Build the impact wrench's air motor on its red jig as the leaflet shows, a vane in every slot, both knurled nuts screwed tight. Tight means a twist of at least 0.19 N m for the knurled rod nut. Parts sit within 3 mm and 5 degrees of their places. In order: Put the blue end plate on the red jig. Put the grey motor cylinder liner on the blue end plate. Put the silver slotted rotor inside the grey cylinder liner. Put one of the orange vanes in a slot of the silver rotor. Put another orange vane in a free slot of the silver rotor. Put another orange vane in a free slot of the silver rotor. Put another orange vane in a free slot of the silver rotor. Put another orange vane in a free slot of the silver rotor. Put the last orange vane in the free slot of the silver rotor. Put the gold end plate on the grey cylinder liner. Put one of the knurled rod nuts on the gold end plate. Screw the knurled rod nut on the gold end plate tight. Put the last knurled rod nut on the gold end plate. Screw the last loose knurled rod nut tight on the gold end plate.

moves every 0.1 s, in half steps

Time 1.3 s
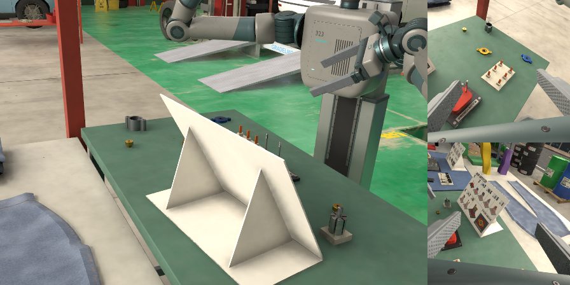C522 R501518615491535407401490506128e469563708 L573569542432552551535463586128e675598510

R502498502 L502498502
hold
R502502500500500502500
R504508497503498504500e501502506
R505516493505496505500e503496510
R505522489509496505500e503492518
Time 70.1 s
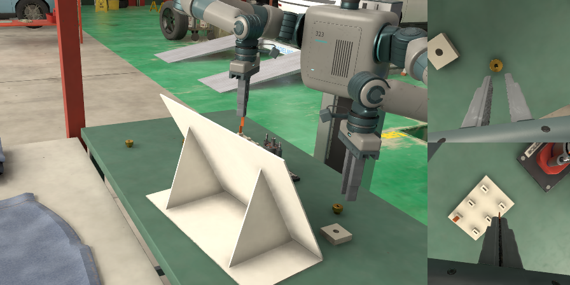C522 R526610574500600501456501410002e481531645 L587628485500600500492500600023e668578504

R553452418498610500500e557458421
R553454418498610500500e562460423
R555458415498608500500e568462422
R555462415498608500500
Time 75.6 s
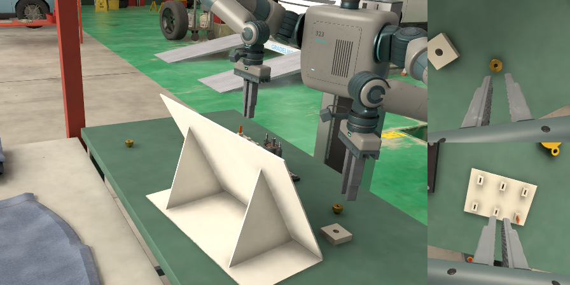C522 R533617593500600500446500584011e485514651 L587628485500600500492500600023e668578504

R479548580502520500500e470524547
R487544552502516500500e479524525
R494530527e489518508
R498516512e494510501
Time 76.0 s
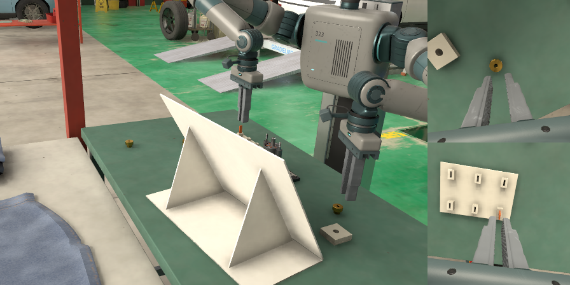C522 R530624601500600500454500589011e481517658 L587628485500600500492500600023e668578504

hold
hold
hold
R502510502500502500504
R503520504
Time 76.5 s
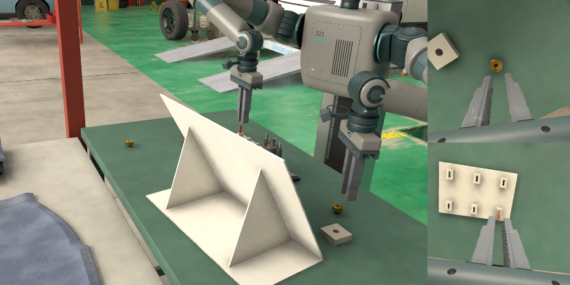C522 R530625601500600500454500589015e481517658 L587628485500600500492500600023e668578504

R503526504
R501522504
R500514502498500500500
hold
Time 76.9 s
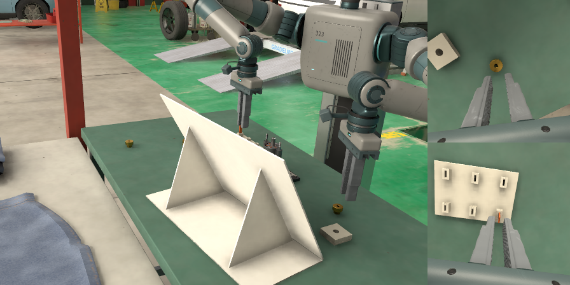C522 R530629602500600501455500589015e480520656 L587628485500600500492500600023e668578504

hold
hold
R500498502500500500485
hold
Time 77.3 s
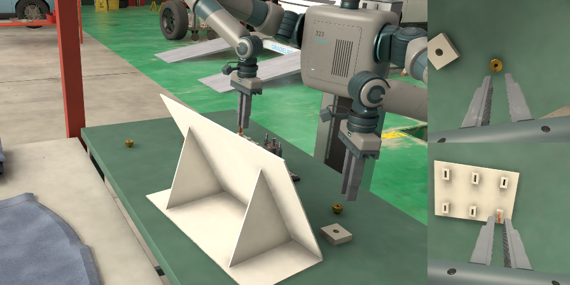C522 R530629602500600500455500589010e480520656 L587628485500600500492500600023e668578504

hold
hold
R500496502
R500478502
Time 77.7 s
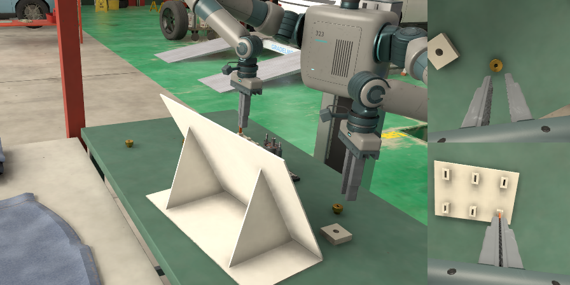C522 R530629602500600500455500589002e480520656 L587628485500600500492500600023e668578504

R501454496
R508432473500508500500
R518422445500516500500e531454473
R529426417500522500500e543456445
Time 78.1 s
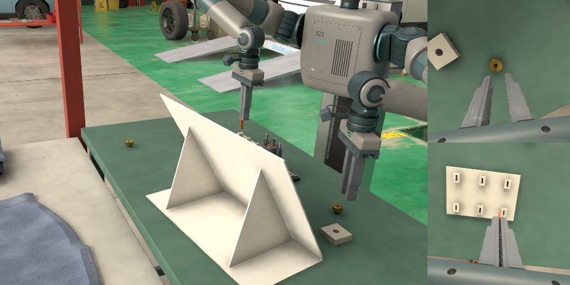C522 R531620598500600500458500591002e483515656 L587628485500600500492500600023e668578504

R532434400500522500500e548464428
R535442392500522500500e551476420
R535448390498522500500e551484420
R537454390498524500500e555490417
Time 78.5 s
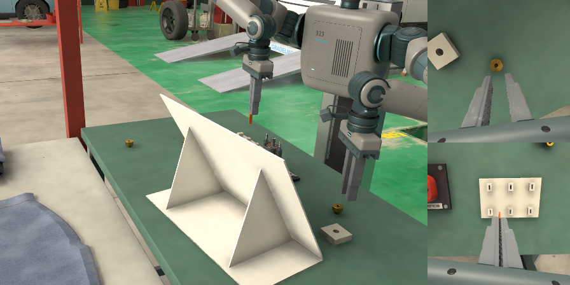C522 R537610580500600501471499596002e491509643 L587628485500600500492500600023e668578504

R536456388498524500500e559494417
R536460386498524500500e563498416
R536464384498524500500
R536468384498524500500
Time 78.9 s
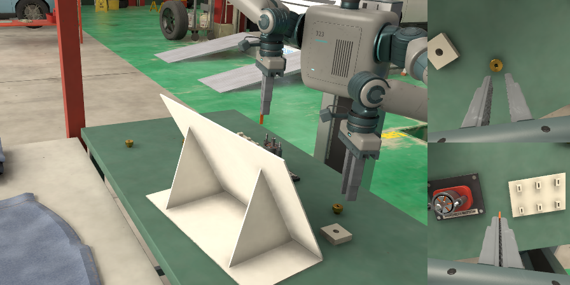C522 R543603560500600501485499599002e502508629 L587628485500600500492500600023e668578504

R536472384498524500500
R537480390498522500500
R534488398498520500500
R525504424498516500500
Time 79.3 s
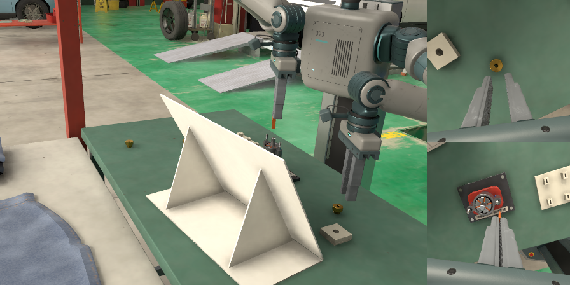C522 R549599540500600501498499600002e514511615 L587628485500600500492500600023e668578504

R515516449498514500500
R507516475
hold
hold
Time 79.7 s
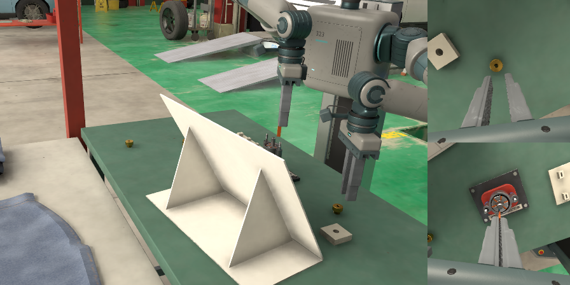C522 R552601533500600501504499600002e519514610 L587628485500600500492500600023e668578504

R501498504498500500500
hold
hold
hold
R501506504
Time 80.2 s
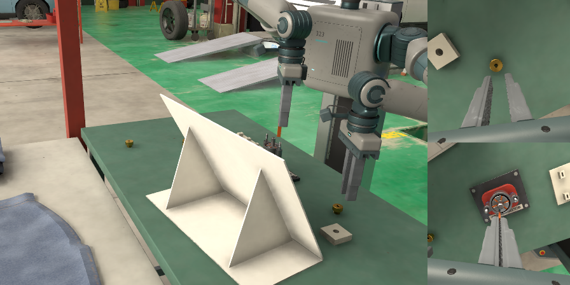C522 R552601533500600500504500600002e519514610 L587628485500600500492500600023e668578504

R501514504
R501524504
R500528502
R498528502
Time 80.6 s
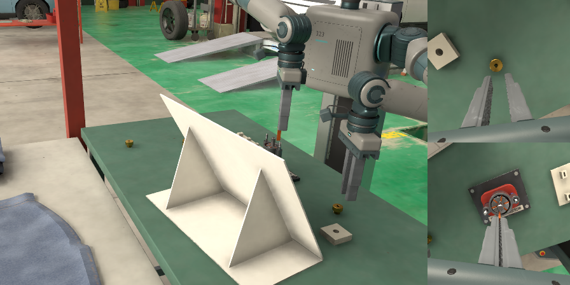C522 R552605533500600500504500600002e519516609 L587628485500600500492500600023e668578504

R498526502
R499524504
R499526504
R501530504
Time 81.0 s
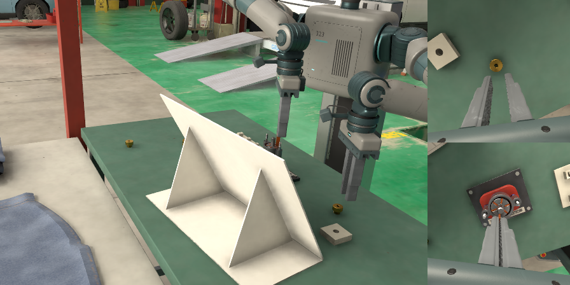C522 R551610533500600500504500600002e518518609 L587628485500600500492500600023e668578504

R500532502
R500530502
R498526502
R499516504
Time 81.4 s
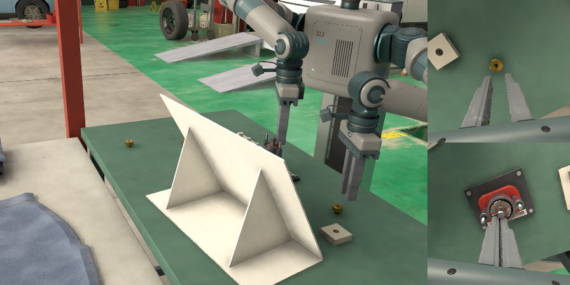C522 R551615533500600500504500600002e518521608 L587628485500600500492500600023e668578504

R501508504
hold
hold
hold
R500498502500500500514
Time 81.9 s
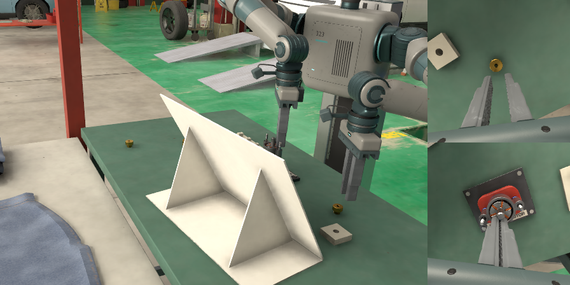C522 R551616533500600500504500600002e518522607 L587628485500600500492500600023e668578504

R498498502500500500509
hold
hold
hold
hold
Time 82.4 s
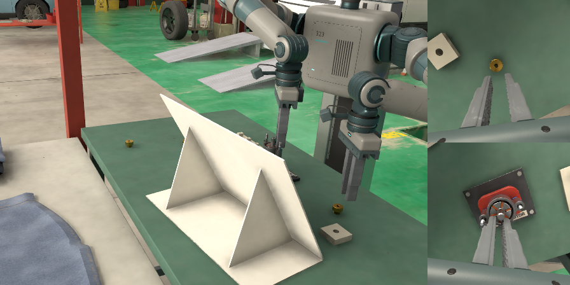C522 R551617533500600500504500600011e518522607 L587628485500600500492500600023e668578504

R501466504
R495440509500498502500
R471432535499488510500
R443454567499476520500
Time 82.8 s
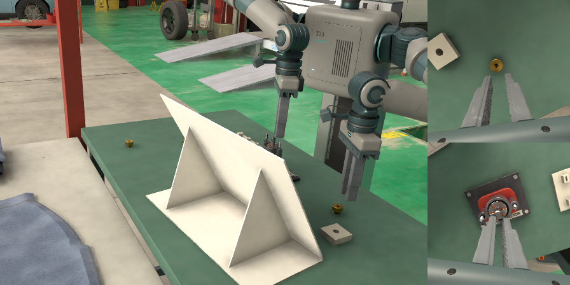C522 R549608536497600500501500600011e517517610 L587628485500600500492500600023e668578504

R416484593498466527500
R404504605498462531500
R400518609496462531500e452454574
R402524607495460533500
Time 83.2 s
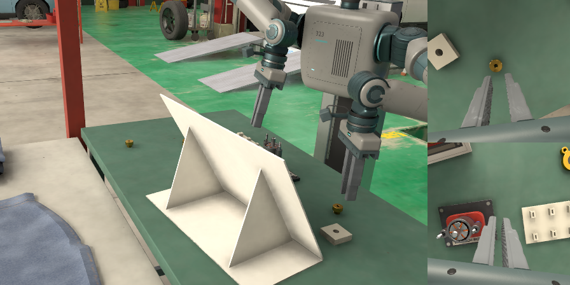C522 R533609553480598495479501598011e509508622 L587628485500600500492500600023e668578504

R402526607492460531500
R402528605490460532500
R402532605490462530500e433500584
R406534602488462530500e407542596
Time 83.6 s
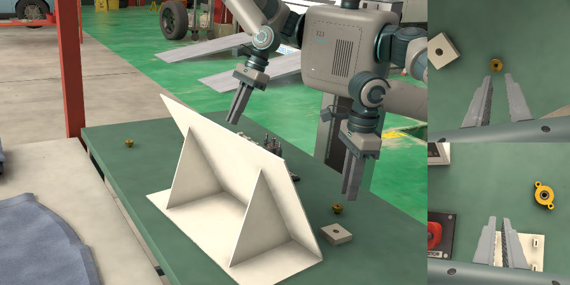C522 R516614570465592482456500590011e500503636 L587628485500600500492500600023e668578504

R409538600486462528500e381588614
R411540596484462527500e372624633
R409544586482462527500e381636646
R416546575481464525500e401642654
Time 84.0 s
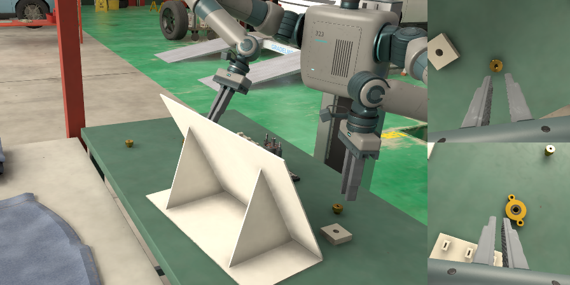C522 R500622585457583465437500578011e480519658 L587628485500600500492500600023e668578504

R440546559483470521500e430632629
R468540545486478516500e453612598
R490524526491488509500e476574556
R500512512
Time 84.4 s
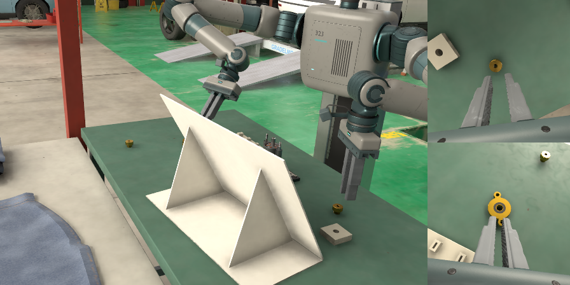C522 R494628593456577454428500569011e470539677 L587628485500600500492500600023e668578504

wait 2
R500498502
hold
R500498502500500500540
R500498502500500500540
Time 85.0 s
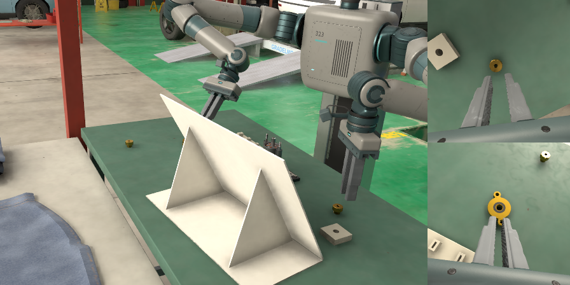C522 R494628593455576453428500569011e470540678 L587628485500600500492500600023e668578504

R500498502500500500540
R500498502500500500526
hold
hold
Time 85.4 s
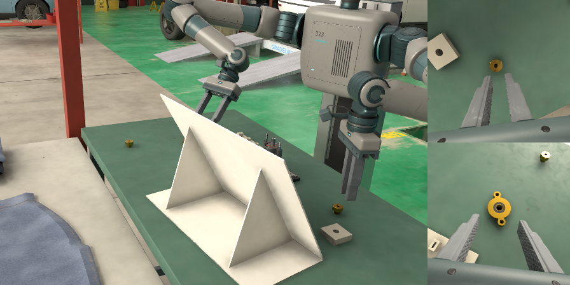C522 R494628593455577454428500569066e470540678 L587628485500600500492500600023e668578504

R493502493
R481506479
R464514463e500504488
R450524449e503510477
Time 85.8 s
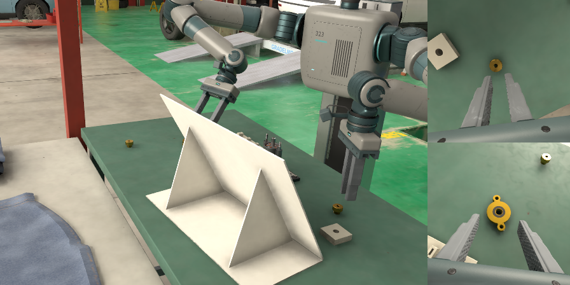C522 R492629589456577454428500569066e470541677 L587628485500600500492500600023e668578504

R452532450e501516478
R467540466e501528478
R484534486
R496522499
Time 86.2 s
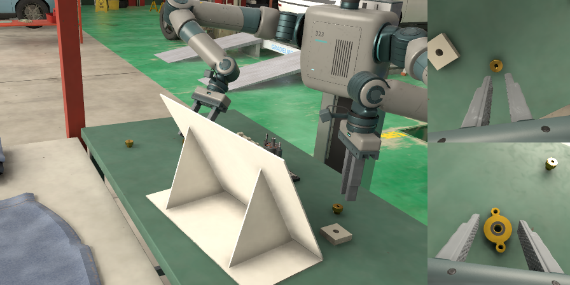C522 R485636583455577454428500569066e470544674 L587628485500600500492500600023e668578504

hold
hold
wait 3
R500498500
R502498500
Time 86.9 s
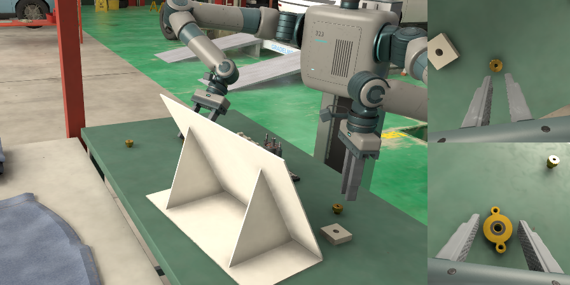C522 R485637583456577454428500569066e470545674 L587628485500600500492500600023e668578504

hold
hold
hold
R500498502500500500468
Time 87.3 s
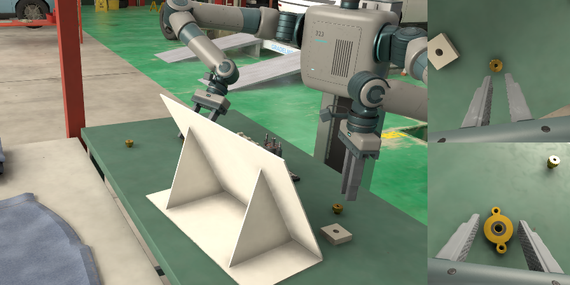C522 R485637582455577454428500569066e470545673 L587628485500600500492500600023e668578504

hold
hold
hold
R502494500
R513478490500492500500
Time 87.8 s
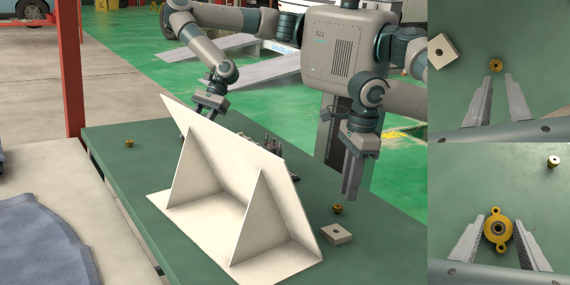C522 R485637582456577454428500569049e470545673 L587628485500600500492500600023e668578504

R529458478498482500500
R553440458498472500500e510454482
R572432441500464500500e517444463
R587428427500460500500e521438451
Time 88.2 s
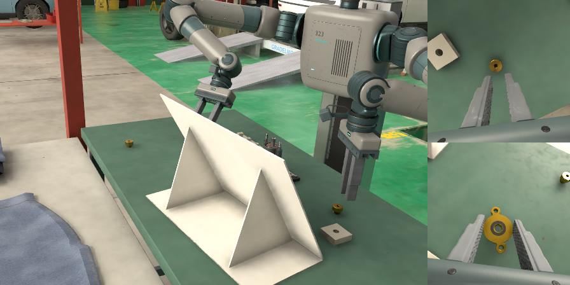C522 R492629576462576448419500559049e471539671 L587628485500600500492500600023e668578504

R592432422500458500500e525444446
R596436422500458500500e526448444
R596440424500458500500e530446443
R598440423500458498500e532450443
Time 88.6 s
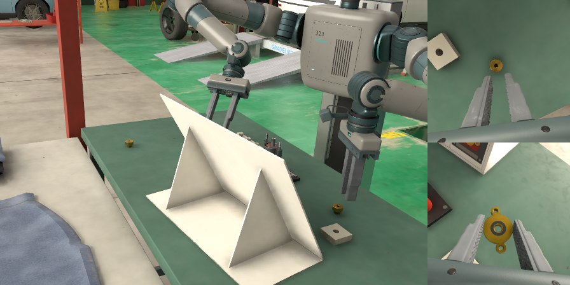C522 R508618563475577441407499537049e476529661 L587628485500600500492500600023e668578504

R598442423498458498500e536450442
R598446423498458498500e538452442
R600450423498458500500
R600452421500458500500
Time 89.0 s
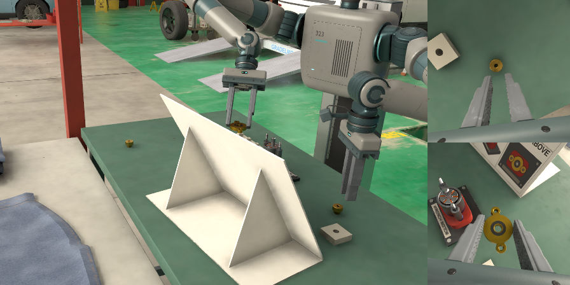C522 R525609549491576436401500514049e482520651 L587628485500600500492500600023e668578504

R602458421500458500500e549464430
R598470423500460498500e551472430
R589486431498462498500e547482433
R568508450498468498500
